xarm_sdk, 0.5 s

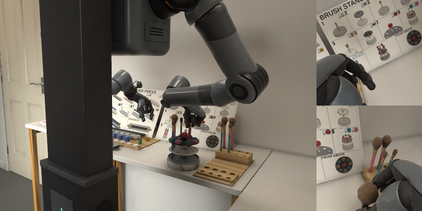R 457 -15 969, 20 38 -91, 75 -65 -10, 2, tips 16 33 124, 24 58 125, 6 45 63, -14 43 56. L 417 209 975, 0 -26 -97, -99 -10 2, 20, tips 17 -21 123, 26 -71 124, 6 -44 75, -13 -40 67. Base. Camera -528 -605 1250, 77 61 -17, 62 -78 1
right.set_servo_cartesian([456.7, -14.8, 968.8, -173.5, -24.3, 46.7])
right.set_gripper_position(20)
right.move_thumb(16.3, 32.9, 123.6)
right.move_index(24.5, 58.2, 125.5)
right.move_middle(5.6, 45.0, 63.3)
right.move_ring(-13.5, 42.5, 56.5)
left.set_servo_cartesian([417.2, 209.1, 975.4, 178.6, -14.9, -83.9])
left.set_gripper_position(178)
left.move_thumb(17.2, -20.8, 123.3)
left.move_index(25.7, -71.0, 124.4)
left.move_middle(5.6, -44.0, 74.8)
left.move_ring(-13.1, -40.2, 66.8)
base.move(0.0, 0.0, 0.0)

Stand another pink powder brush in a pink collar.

right.set_servo_cartesian([450.9, -31.0, 970.6, -173.5, -24.3, 46.7])
right.set_gripper_position(83)
right.move_thumb(16.2, 29.9, 123.6)
right.move_index(24.6, 61.9, 125.4)
right.move_middle(5.6, 45.0, 69.3)
right.move_ring(-13.5, 40.6, 62.4)
left.set_servo_cartesian([417.1, 209.1, 975.4, 178.6, -14.9, -83.9])
left.move_thumb(17.1, -20.1, 123.1)
left.move_index(25.5, -70.4, 124.3)
left.move_middle(5.6, -44.0, 74.0)
left.move_ring(-13.1, -40.2, 66.9)
